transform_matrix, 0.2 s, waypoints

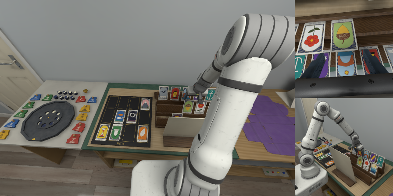R 544 -148 201, 30 -1 -95, 6 100 0, 79. Base. Head 0 48. Camera 2 150 804, 67 0 -74, 0 -100 0
matrix: -0.951 0.062 0.304 0.544 0.060 0.998 -0.014 -0.148 -0.304 0.005 -0.953 0.201; gripper: 0.079
base: 0.000 0.000 0.000
head: -0.001 0.838

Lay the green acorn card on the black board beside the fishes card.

matrix: -0.951 0.062 0.303 0.548 0.060 0.998 -0.015 -0.148 -0.304 0.004 -0.953 0.189
head: 0.001 0.836
